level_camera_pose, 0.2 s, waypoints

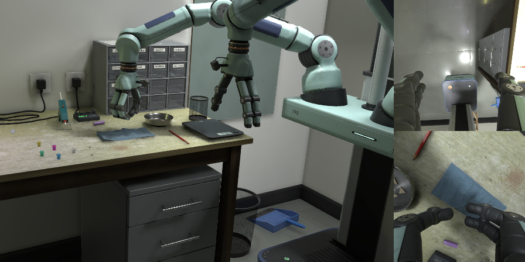R -233 468 1648, 0 100 0, -45 0 -89, 22, tips 0 -23 159, 15 22 160, -15 21 160. L 127 332 1291, 0 100 0, -54 0 84, 152, tips 0 92 177, 15 -91 178, -15 -91 178. Camera 532, 2 29 96, 100 -6 0
R442617662500600500455500411022t500500500i500500500m500500500 L532583573500600500446500584152t500500500i500500500m500500500

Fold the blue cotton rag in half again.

R445617663500600500409500459022t500500501i500499500
